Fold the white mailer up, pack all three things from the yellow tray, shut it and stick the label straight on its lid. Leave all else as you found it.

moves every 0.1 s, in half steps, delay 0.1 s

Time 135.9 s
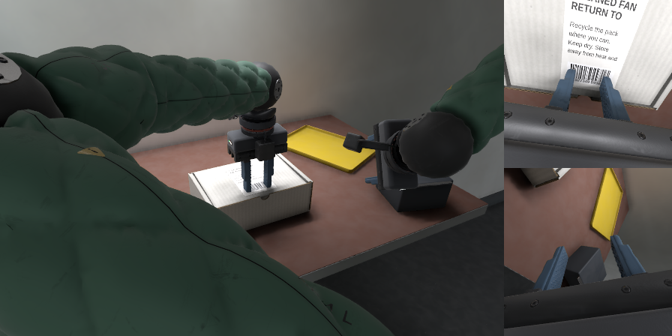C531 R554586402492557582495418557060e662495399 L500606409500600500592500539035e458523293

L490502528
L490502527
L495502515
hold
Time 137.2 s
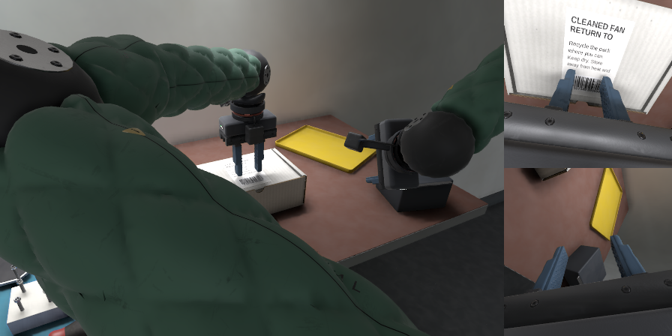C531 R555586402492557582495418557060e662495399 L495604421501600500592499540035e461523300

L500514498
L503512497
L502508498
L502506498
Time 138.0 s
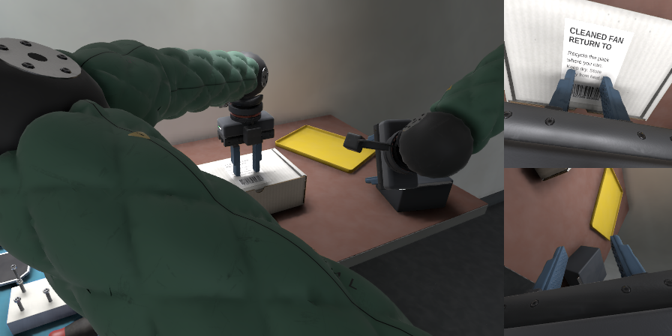C531 R554586402492557582495418557060e662495399 L494604423500600500592500540035e462525302

L493502525
L498510508
L500514498
L502512498
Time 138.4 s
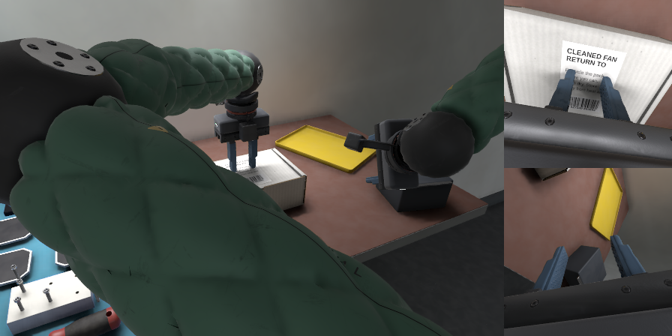C531 R555586402492557582495418557060e662495399 L492606427501600500592500540035e463525305

L502510498
hold
hold
hold
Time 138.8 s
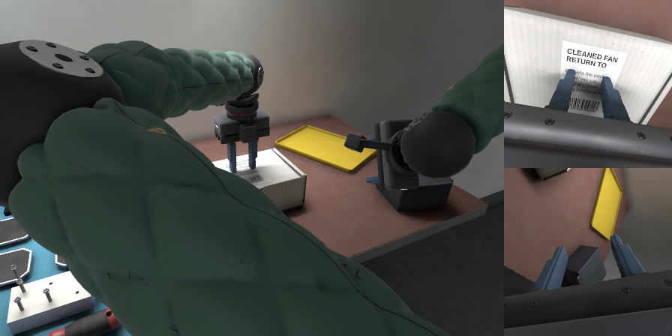C531 R555586401492557582495418557060e662495399 L492606427500600501592500540035e463526306

hold
L500474498500500500511
L497438495500500500522e508486502
L483418484e503480488
L466426470500500500523e493486476
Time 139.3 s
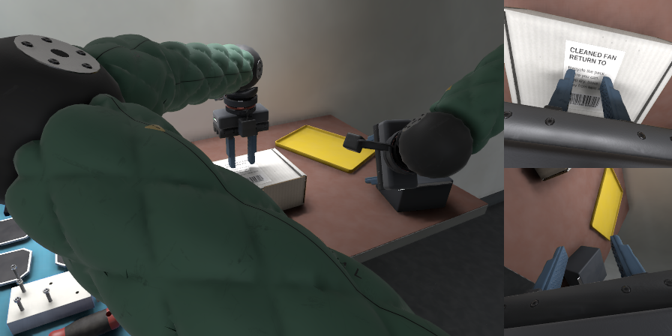C531 R554587402492557582495418557060e662495399 L491600427500600500592500540046e464524304

L451440461e486496470
L445450459500500500511e484500468
L441454459e482502468
L448456464e486502472
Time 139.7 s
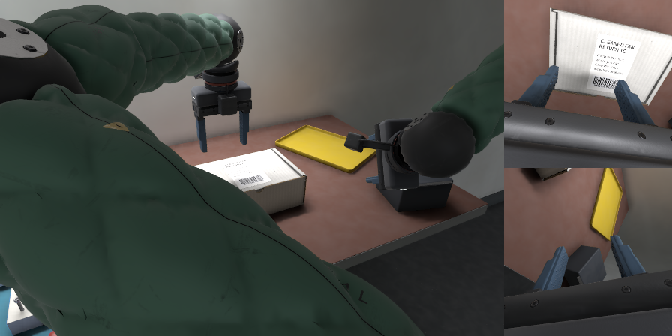C531 R554586401492557582495418557060e662495399 L481587419500600501592500540080e460520294

L470472477e494504490
L492488490
hold
hold
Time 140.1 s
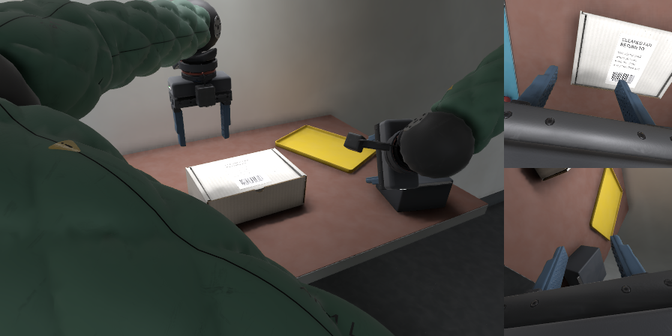C531 R555586402492557582495418557060e662495399 L473581415500600501592500539080e458519288

hold
hold
hold
hold
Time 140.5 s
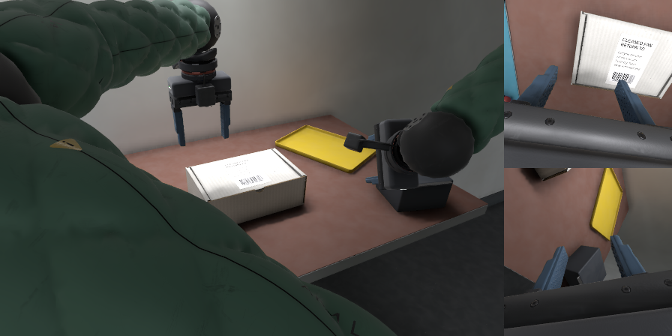C531 R554586402492557582495418557060e662495399 L473581414500600501592500540080e458519288

hold
hold
hold
hold
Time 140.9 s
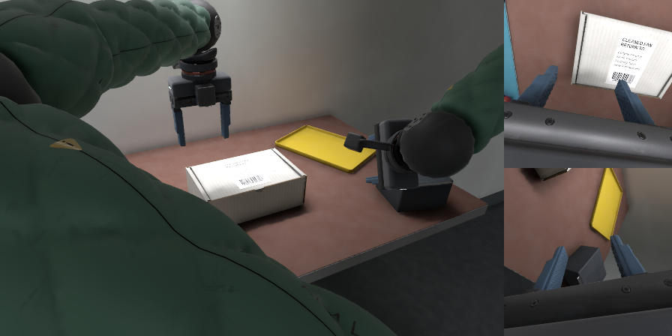C531 R555586402492557582495418557060e662495399 L473581415500600501592500540080e458519288

hold
hold
hold
hold
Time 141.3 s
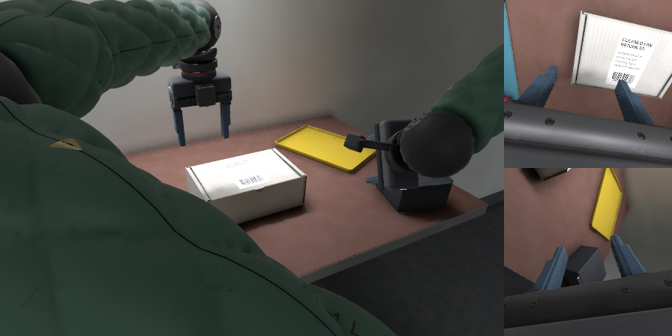C531 R554586402492557582495418557060e662495399 L473581415500600501592500540080e458519288

done
